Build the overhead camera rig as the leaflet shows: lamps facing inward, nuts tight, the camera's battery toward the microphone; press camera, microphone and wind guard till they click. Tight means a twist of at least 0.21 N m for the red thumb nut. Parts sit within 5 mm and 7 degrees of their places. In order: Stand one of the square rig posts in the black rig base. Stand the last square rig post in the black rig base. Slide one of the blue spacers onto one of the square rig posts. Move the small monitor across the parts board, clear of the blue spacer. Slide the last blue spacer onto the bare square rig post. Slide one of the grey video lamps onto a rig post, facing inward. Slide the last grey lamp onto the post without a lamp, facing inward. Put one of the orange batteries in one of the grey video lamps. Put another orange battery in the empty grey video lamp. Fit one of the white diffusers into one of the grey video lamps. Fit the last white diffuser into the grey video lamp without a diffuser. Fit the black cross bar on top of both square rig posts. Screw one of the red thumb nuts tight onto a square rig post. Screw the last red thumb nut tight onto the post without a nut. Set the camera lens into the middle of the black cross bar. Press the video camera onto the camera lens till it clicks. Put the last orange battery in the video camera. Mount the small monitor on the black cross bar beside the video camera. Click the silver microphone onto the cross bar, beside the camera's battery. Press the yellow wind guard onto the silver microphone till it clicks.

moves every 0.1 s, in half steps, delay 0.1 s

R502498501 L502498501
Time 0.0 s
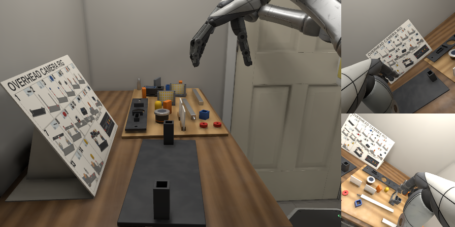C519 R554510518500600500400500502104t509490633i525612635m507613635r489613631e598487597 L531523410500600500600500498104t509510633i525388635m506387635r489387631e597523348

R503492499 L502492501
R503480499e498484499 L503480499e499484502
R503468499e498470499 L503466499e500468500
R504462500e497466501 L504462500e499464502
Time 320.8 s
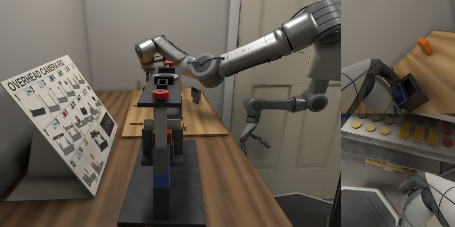C519 R606655548552578466419558509104t509490633i525612635m507613635r489613631e685598584 L478583578500600500492500400052t513485634i526416636m507416635r489453560e535545494

L501484498t502473495
L501468498t502473495
L503446495502498501500t502472494
L505434487502496501500t502472494
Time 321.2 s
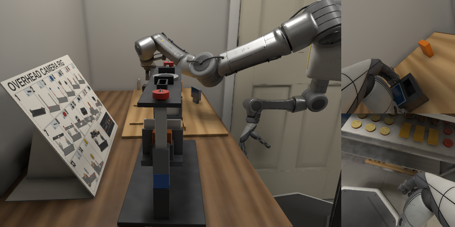C519 R606655548552578466419558509104t509490633i525612635m507613635r489613631e685598584 L478577577500600500493500400052t513485634i526416636m507416635r489453560e534543493

L508428458500490500500t502472494
L511432430500482500500t502473495
L510442411501476498500t501473495
L512450405499476497500t501473495
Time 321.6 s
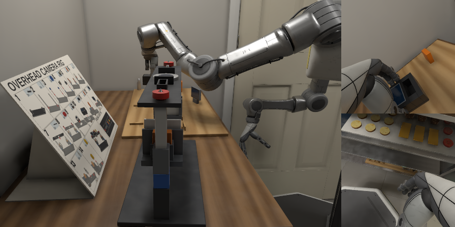C519 R606655547552578466419558509104t509490633i525612635m507613635r489613631e685598584 L479562561499600501508501400052t513485634i526416636m507416635r489453560e533547480

L513456403498476499500t502473494
L511458402498474499500t501473494e506522434
L511458402499474497500t501473494
L513458403499476497500t501473495
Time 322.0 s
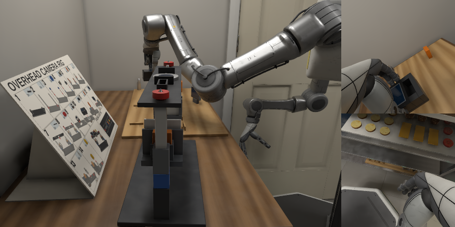C519 R606655548552578466419558509104t509490633i525612635m507613635r489613631e685598584 L482554543499600501524501403052t513485634i526416636m507416635r489453560e534552464

L513458403498476499500t501473495
L514456401498474499500t501473495
L514456401499474497500t501473495e505488424
L513458403499476497500t501472495e504472407
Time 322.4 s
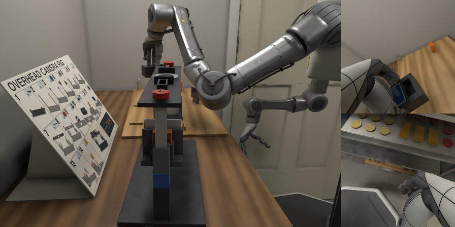C519 R606655547552578466419558509104t509490633i525612635m507613635r489613631e685598584 L484545521499600501543501410052t513485634i526416636m507416635r489453560e536552448

L511456402498476499500t501472495e504456394
L513456403498474499500t501472495e510456399
L513456403498474499500t501472494e517452401
L513456403499474497500t501472494e522456411
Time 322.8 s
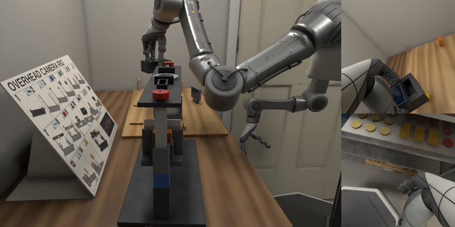C519 R606655547552578466419558509104t509490633i525612635m507613635r489613631e685598584 L486537500499600500559501419052t513485634i526416636m507416635r489453560e539543425

L513454403499474497500t501472494e528454412
L513454403498476499500t501472494e533450413
L513456403498476499500t501473494m499514496e534460427
L514456401500474500500t501473494e540458428
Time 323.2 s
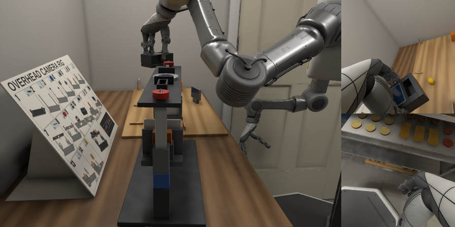C519 R606655547552578466419558509104t509490633i525612635m507613635r489613631e685598584 L489528479500600500573500432052t513485634i526416636m507416635r489453560e546534407

L513456403500474500500t501473495e545452427
L513454403498474499500t501473495
L513456403498474499500t501473495e538462451
L512456405498474499500t501472495e545464447
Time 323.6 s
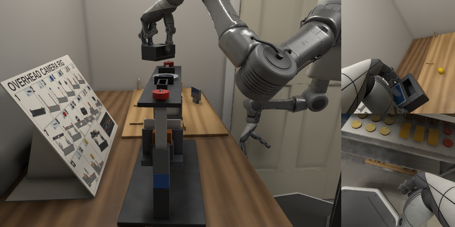C519 R606655547552578466419558509104t509490633i525612635m507613635r489613631e685598584 L491519457500600501585501448052t513485634i526416636m507416635r489453560e556526393

L513456403498474499500t501472495e544458452
L513456403498476499500t501472494e544458456
L513456403498476499500t501472494e549460457
L513456403498474499500t501472494e541466466
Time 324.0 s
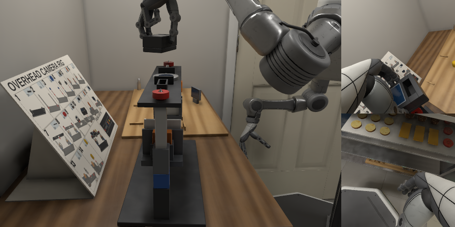C519 R606655547552578466419558509104t509490633i525612635m507613635r489613631e685598584 L494510436500600501593500464052t513485634i526416636m507416635r489453560e567518383

L513454403498474499500t501472494e538470471
L513456403498474499500t501473494e541462470
L514458401498474499500t501473495e539464474
L514466401497474501500t501473495e543470474
